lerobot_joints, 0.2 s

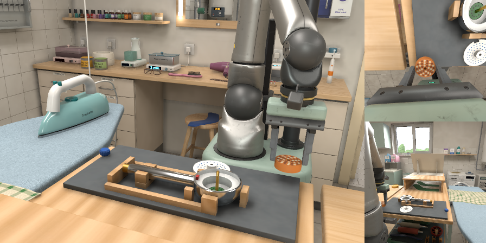R joints 0 -3 26 131 2 52 22, 332 147 947, 0 0 -100, 4 -100 0, 54. Torso joints 428. Camera 1005 137 1240, -89 -31 -33, -33 94 2
{"j1.pos": -0.2, "j2.pos": -3.4, "j3.pos": 25.7, "j4.pos": 130.6, "j5.pos": 1.9, "j6.pos": 52.3, "j7.pos": 22.3, "grip.pos": 49, "t1.pos": 428.2}

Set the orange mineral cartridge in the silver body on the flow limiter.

{"j1.pos": 0.8, "j2.pos": -5.1, "j3.pos": 23.0, "j4.pos": 125.9, "j5.pos": 2.5, "j6.pos": 58.7, "j7.pos": 10.4, "grip.pos": 45, "t1.pos": 428.2}
